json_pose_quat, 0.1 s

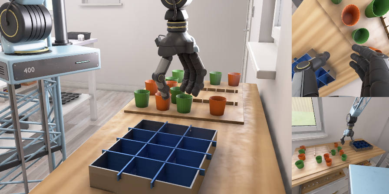R 567 224 112, 1 5 -100, 25 97 5, 64, tips 0 -45 176, 30 43 178, 0 43 178, -30 42 178. Camera 1111 -466 356, -67 68 -29, 71 70 0
{"arm": {"position": [0.567, 0.224, 0.112], "rotation": [0.002, 0.124, 0.992, 0.023], "gripper": 0.064, "thumb": [0.000, -0.045, 0.176], "index": [0.030, 0.043, 0.178], "middle": [0.000, 0.043, 0.178], "ring": [-0.030, 0.042, 0.178]}}

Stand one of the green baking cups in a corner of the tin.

{"arm": {"position": [0.542, 0.276, 0.111], "rotation": [0.001, 0.175, 0.984, 0.013], "gripper": 0.065, "ring": [-0.030, 0.043, 0.178]}}
